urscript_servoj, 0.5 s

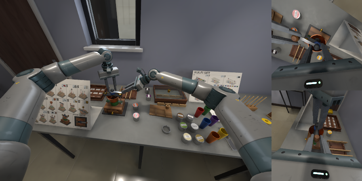R joints 81 19 -82 84 -72 45 -34, 671 153 220, 4 82 -58, 100 -5 0, 27. L joints 91 38 -81 88 90 -99 -96, 672 245 218, 0 0 -100, -56 83 0, 40. Torso joints 703. Base. Camera 143 10 641, 78 8 -62, 10 -100 0
servoj([1.4078, 0.3305, -1.4335, 1.4675, -1.2599, 0.7768, -0.5915]) # right
rq_move(201) # right
servoj([1.5823, 0.6622, -1.4204, 1.5374, 1.5679, -1.7268, -1.6670]) # left
rq_move(175) # left
set_torso([0.703])
set_base([0.000, 0.000, 0.0000])

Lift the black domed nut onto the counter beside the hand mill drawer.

servoj([1.4078, 0.3311, -1.4328, 1.4676, -1.2589, 0.7777, -0.5926]) # right
rq_move(255) # right
servoj([1.5826, 0.6605, -1.4191, 1.5303, 1.5710, -1.7299, -1.6847]) # left
rq_move(254) # left
set_base([0.000, 0.000, 0.0001])
